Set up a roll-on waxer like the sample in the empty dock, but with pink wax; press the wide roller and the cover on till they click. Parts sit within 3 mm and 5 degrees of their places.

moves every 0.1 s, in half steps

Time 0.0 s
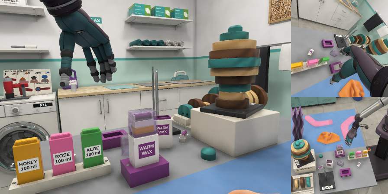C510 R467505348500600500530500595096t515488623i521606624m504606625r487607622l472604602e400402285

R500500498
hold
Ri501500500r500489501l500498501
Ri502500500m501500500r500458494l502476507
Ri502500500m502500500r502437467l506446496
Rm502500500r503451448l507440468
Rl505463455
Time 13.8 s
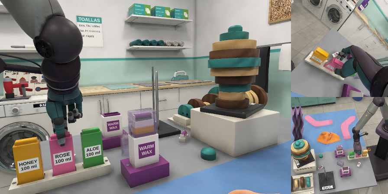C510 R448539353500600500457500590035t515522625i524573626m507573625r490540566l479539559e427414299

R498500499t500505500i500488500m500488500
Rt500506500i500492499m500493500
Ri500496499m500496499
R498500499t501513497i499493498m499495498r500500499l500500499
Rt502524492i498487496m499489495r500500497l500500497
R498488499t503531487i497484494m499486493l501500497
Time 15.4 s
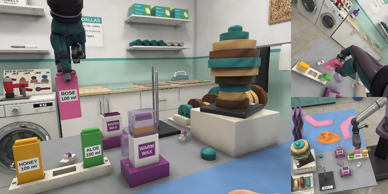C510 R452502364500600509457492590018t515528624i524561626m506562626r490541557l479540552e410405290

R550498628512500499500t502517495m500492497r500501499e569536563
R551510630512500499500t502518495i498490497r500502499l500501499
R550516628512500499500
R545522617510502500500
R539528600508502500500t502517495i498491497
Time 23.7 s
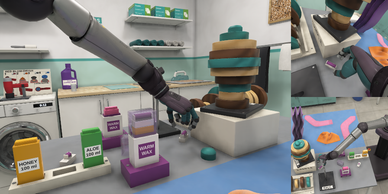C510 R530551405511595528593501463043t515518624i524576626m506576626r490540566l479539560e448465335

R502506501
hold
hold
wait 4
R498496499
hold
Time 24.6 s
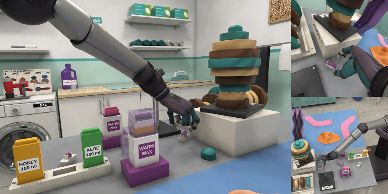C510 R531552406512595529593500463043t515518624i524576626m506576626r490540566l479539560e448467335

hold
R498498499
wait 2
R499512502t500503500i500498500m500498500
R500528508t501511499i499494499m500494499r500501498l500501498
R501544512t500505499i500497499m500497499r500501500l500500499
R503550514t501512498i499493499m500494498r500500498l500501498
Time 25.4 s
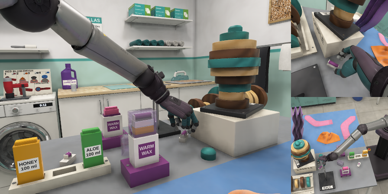C510 R531556407511595529593500463032t516525624i523571625m506571625r490541565l478539559e448471337

R503544512t499496501i500501501m500502501r500500501l500500501
R502534508i500502501m500502501
R501520504
Rt500497500
hold
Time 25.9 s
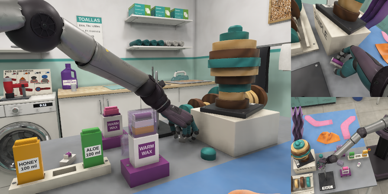C510 R532563409512595529593500463036t515521625i523572626m506572625r490541566l478539559e448479338

hold
hold
Rt500507500i500493500m500494500
R500500498t500504500i500497500m500498500
Rt501516497i499492498m500493498r500500498l501500498
Rt500504500i500494500m500495500r500499500l501500500
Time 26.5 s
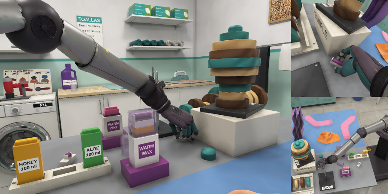C510 R532564409512595529593500463021t515530623i523566625m506567624r490541565l479539559e448480338

Rt500502500i500496500
R498494499t500502500i500499500m500499500r500500501
R497480495500496502500t502519494i499494497m499494497r500501498l500500498
R493462489499490504500t504532486i498487495m499488494r500500497
R489446480498478507500t505534484i498483494m499485493r500500497l501500497e521428462
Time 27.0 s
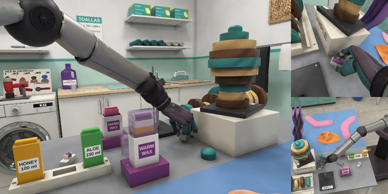C510 R531560408509595529594501466017t515533623i523565625m506565625r490540564l479539557e449476337

R484438477497466511500t504533484i498480493m499483492r500500497l501500497e526418448
R478436477497458511500r500500497e530418439
R474438480494454510500r500500497l500500498e524426440
R469442483494452508500i497481493r500500497l500500498
R468446485493452506500t504531485l500500498
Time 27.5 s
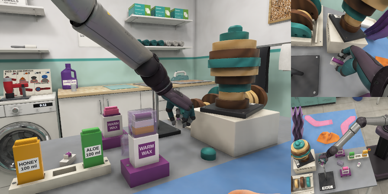C510 R526547404494597525600507496017t515533623i524565625m505565624r491540559l479539554e454459325

R464450488493452504500t504530486i497482494m501484493r500501498l500501498
R463452491492454502500
R461454491492454502500
R461456493492454500500t503529487i498483494m498485494r499501499l500501499
R461460493493452498500m498485494
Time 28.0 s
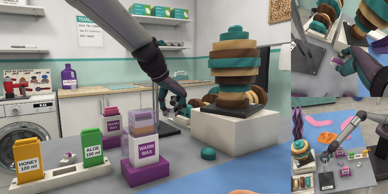C510 R518538402486598516595509530017t515533623i523565625m506565625r490541557l479541552e456450315

R460462496493452498500t503528488r499501499l500501499
R458466496493452498500r500501499
R458466496493454498500
R456468498493454498500e516498463
R456468498495454497500t503527489i498484495m500486494r500501499e516502463
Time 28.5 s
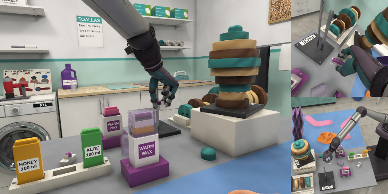C510 R509531402484599505579510560017t515533623i523565625m506565625r490542556l478542551e459446307

R458470498495452495500e516504465
R456472498497452497500
R456472498499452496500t503527489i498485495
R454476499499452496500t503526489m498487495
R454476499501452498500
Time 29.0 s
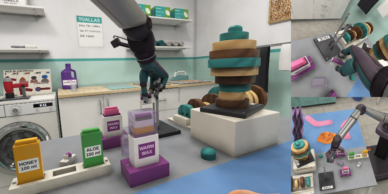C510 R500526401487599498553509584017t515532623i523565625m506564625r490543556l478542551e462447299

R452478499501452498500
R454480499504454499500
R455480501506454499500
R455482501506454501500
R453482501508452500500e524538480
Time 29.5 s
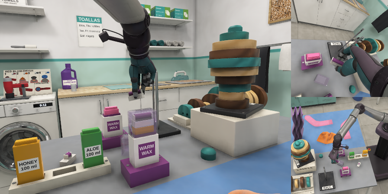C510 R491522402489599497521505598017t515532623i523565625m506564625r490543556l478542551e465450294

R453484501511454501500
R453486501511454503500
R451488502514454505500
R451492502514456507500
R451496502516456508500
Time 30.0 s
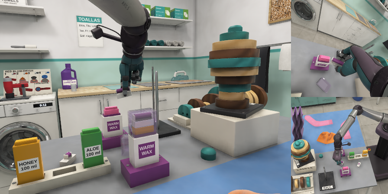C510 R481519403487599502487496599017t515532623i523565625m506564625r490543556l478542551e470459290

R451500504517456510500
R454506505517458512500
R454512507516460515500
R461524508512468516500t502525490
R465530509507476513500
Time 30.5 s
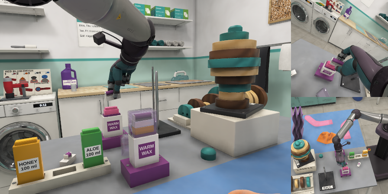C510 R471522405476597508461483590017t515532623i523565625m506564625r490543556l478542551e473472292

R477528506504486509500e503542520
R484520504e503532512
R494512499500498502500e501518506
hold
hold
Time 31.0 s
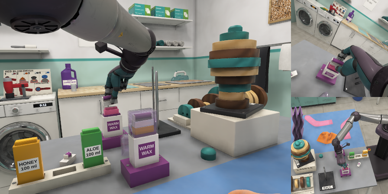C510 R469526406473596508457481588017t515532623i523564625m506564625r490543556l478542551e473478294

hold
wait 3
R500504500500498502500
R502510501503498503500
R500512502
R500510500
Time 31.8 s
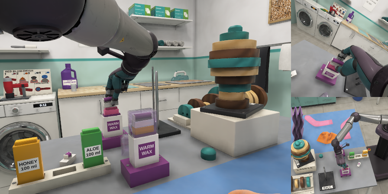C510 R469528406471595509457479588017t515532623i523564625m506564625r490543556l478542551e473480295

R499506502
R499502506498500500500
R500502510488500501500
R500504510476500502500
R499508511467500502500
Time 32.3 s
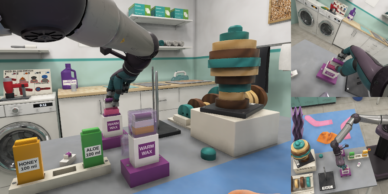C510 R470529408470595501457486589017t515532623i523564625m506564625r490543556l478542551e472479299

R498508507467500500500
R497506505477500499500
R498500500487500499500
hold
hold
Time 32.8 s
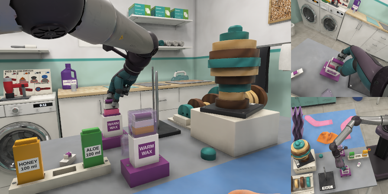C510 R470530408470595488457498590017t515532623i523564625m506564625r490543556l478542551e469477308

hold
R498502499
R497506497
R497510497
R497510497
hold
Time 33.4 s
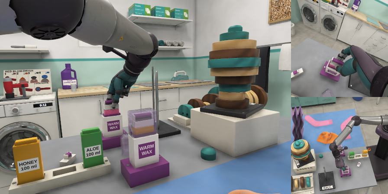C510 R469531408470595488457497590017t515532623i523564625m506564625r490543556l478542551e469477308

hold
R498498499
R498492499
R498486499
R498484499
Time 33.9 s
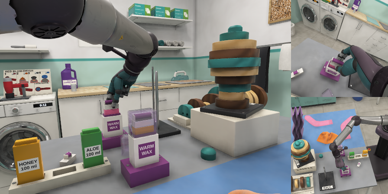C510 R469530408470595488457498590017t515532623i523564625m506564625r490543556l478542551e469477308

R500484498
hold
hold
R498498499
hold
hold
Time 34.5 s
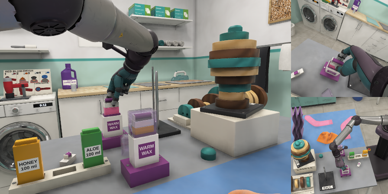C510 R469529408470595488457498590017t515532623i523564625m506564625r490543556l478542551e469476308

R498504499
R498508499
R498510499
R498508499
hold
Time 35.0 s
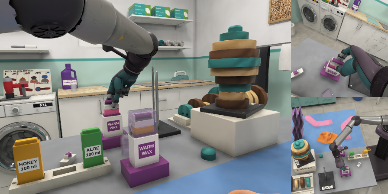C510 R469531408470595488457498590017t515532623i523564625m506564625r490543556l478542551e469477308

hold
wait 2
R500478498t501519493i499489496m500490495
R501456496501504498500t500507498i500496499m500497499e501482489
R508430484504514493500t500499500i500501500m500501500
R520422466507524486500t500497500i500503500m500503500
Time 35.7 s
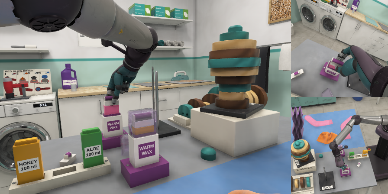C510 R470525407471595489459498591020t514531624i523565625m506565625r490543556l478542551e469474306

R538436445507534480500t500496500i500505500m500505500
R549462430506538476500t501482500i500516500m500517500r500498504l500499504
R553494423504540474500t501481500i500516500r500499504l500499503
R552516425504540474500t500486500r500498507l501498506
R545538433502542475500i501504500l500499503e488448418
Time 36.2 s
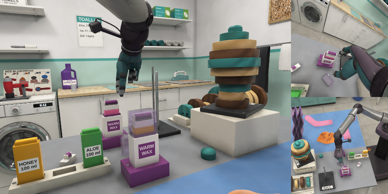C510 R480519394486599499485499599056t515512624i523582625m506583625r490541560l478540555e470458284

R537556443502542475500r500500504l500500503
R525578459500540475500r500500502l500500502
R514592474498538476500r500500502l501499502
R503596487497532478500l501500501
R499588494498524482500r500500501l500500501
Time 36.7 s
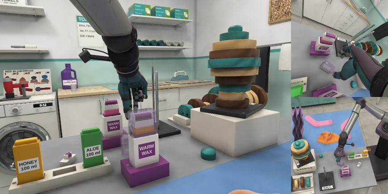C510 R487535386504600500514500599059t514510624i524583625m506584625r490540565l479539559e465446281

R497568497500514490500l500500501
R497546497
R497524497500502498500
hold
hold
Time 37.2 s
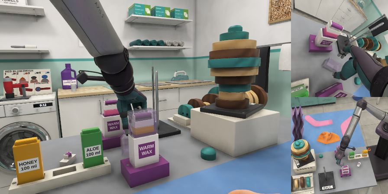C510 R487545386508600499520500598059t514510624i524583625m506584625r490540566l479539560e462443289

hold
hold
R500512498t501504500i500499500m500499500
R500524500t501511500i499495500m500496500r500500499l500500499
R498538500t501504500i500498500m500498500r499500500l501500500e508520517
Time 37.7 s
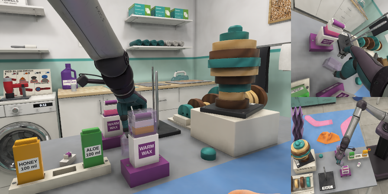C510 R487548386508600498520500598050t515517624i523581625m506581625r490540565l478539559e462444289

R498542500t500510499i500494499m500494499r500500498l500500498e509520518
R498538499t500496500i500501500m501500500r500500501l500500501
R498530500i500501500l500500501
Rt500493501
R498506500m500501500
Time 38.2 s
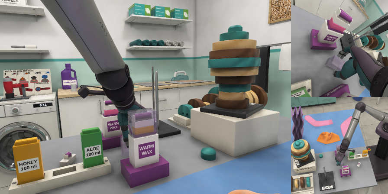C510 R487555386508600498520500598052t515513624i524580625m507581625r490540566l479539560e464447293

hold
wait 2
R500500498t500506500i500494500m500494500
R500502498t500512500i500488500m500488500
Rt500512500i500489500m500488500
Rt500510498i500496499m500496499r500500499l500500499
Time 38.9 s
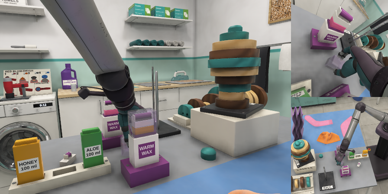C510 R487556386508600498520500598035t515521625i524571625m507571625r490540566l479539560e464447293

Rt502522494i499491498m499492497r500500497l501500497
R498496499t503535487i498484495m499485494
R498478499500496500500t503534487i498482495m499483493r500500497l501501497
R498456499500492500500i498480494m499481493r500500497l501500497
R500430498500486500500t503532489i498481495m499482494r500500497l500500498
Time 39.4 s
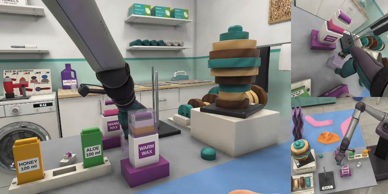C510 R487553386508600498518500598032t515525624i524571625m506571625r490540562l479540556e464447291

R499408496500478500500t503529489i498482495m500483494r500500497l500500498
R498388499500470500500t503527491i498484496m500486495r500500497l500500498
R494376501500462500500t502523493i499488497m500489496l500501498e519526434
R484372512500458500500t502521494i499489498m499490497r500501498l500501498e516528457
R473376525500456500500t502519495i499490498
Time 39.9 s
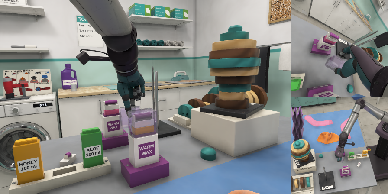C510 R486530387509600500496500600032t515524624i524571625m506571625r490540558l479540552e467451277

R457390542500456502500t502517496m500491497r500501498l500501499
R442402558500456502500i499490498r499501499l500501499
R430422569500458500500t501517496
R425440572500462500500t501519495r500502499
R432470566500472500500
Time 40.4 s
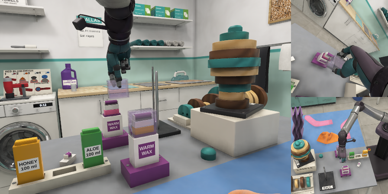C510 R475511399508600503465500594033t515523624i524570625m507571625r490542556l478541551e468453286

R445496553500480500500t502520494i499490497m499491497r500501499
R465516533t502521494m499490497
R481520515t502522494i498489497e504520517
R493514504t502524493i498488497m499489496e506516507
Rt503525492i498487497m499488496e504510501
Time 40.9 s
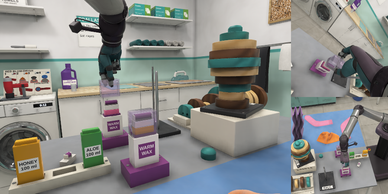C510 R468512407508600503457500590032t515523624i523570625m506571625r490543556l478541551e468456294

R498502499t503526492
Ri499486497
Rt502526492m500487496
Rt502525492m500488496
Rt502524493i499487497
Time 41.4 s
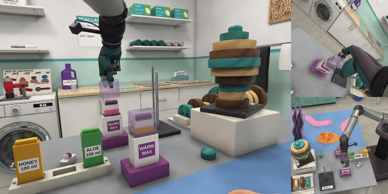C510 R468513407508600504457500590032t515524624i524570625m506571625r490543556l478541551e468456294

Rt502523494i499488497m500489497
Rt502522494m500490497
Rt501521494i499489497
Rt501520495m500491497
Rt501519495i499490497
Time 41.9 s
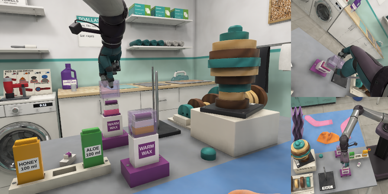C510 R468513407508600504457500590032t515523624i524570625m507571625r490543556l478541551e468456294

R500504500500500502500i498490498
R500516502501498504500t502519495m499491497
R500530502t502521495
R500542498502500501500
R499548494506500501500
